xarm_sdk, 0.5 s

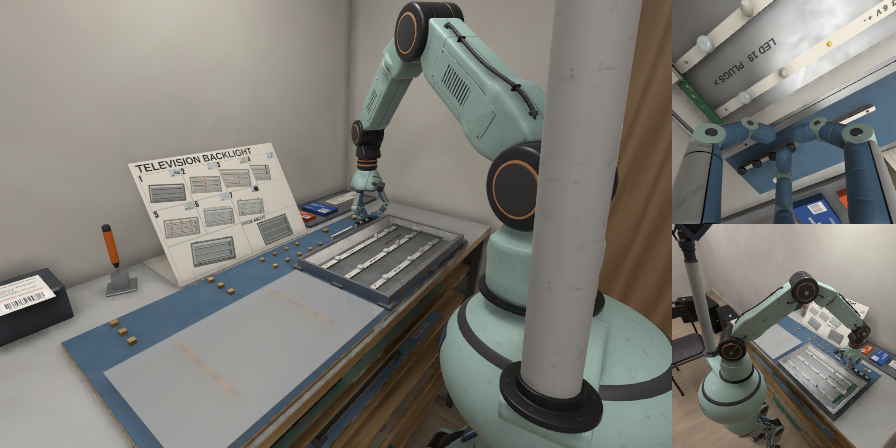R 464 -287 60, -5 1 -100, 87 48 -4, 21, tips 0 -19 132, 16 9 132, -16 9 133. Base. Camera -89 555 440, 58 -72 -37, -78 -63 1
arm.set_servo_cartesian([463.5, -286.7, 59.9, -177.5, -1.8, 118.8])
arm.set_gripper_position(126)
arm.move_thumb(0.0, -18.7, 132.2)
arm.move_index(16.0, 8.9, 132.4)
arm.move_middle(-16.2, 9.1, 132.7)
base.move(0.0, 0.0, 0.0)

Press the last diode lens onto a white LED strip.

arm.set_servo_cartesian([556.0, -359.3, 57.0, -176.2, -0.2, 92.8])
arm.set_gripper_position(127)
arm.move_thumb(0.0, -18.8, 132.2)
arm.move_index(16.2, 8.6, 132.4)
arm.move_middle(-16.1, 9.0, 132.8)
